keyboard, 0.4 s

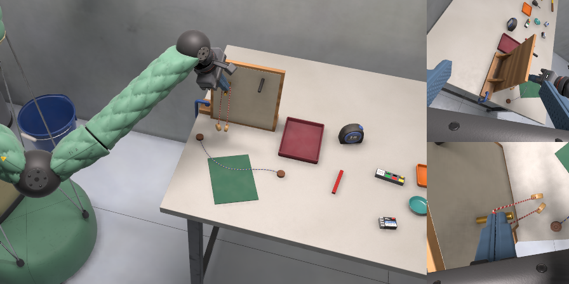R 46 952 1003, 42 88 23, -25 36 -90, 0. L -75 704 1270, 72 62 -30, -12 -32 -94, 110. Camera 1156, 1 77 64, 100 -1 0

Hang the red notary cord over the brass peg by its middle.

R> d3 f2 w14
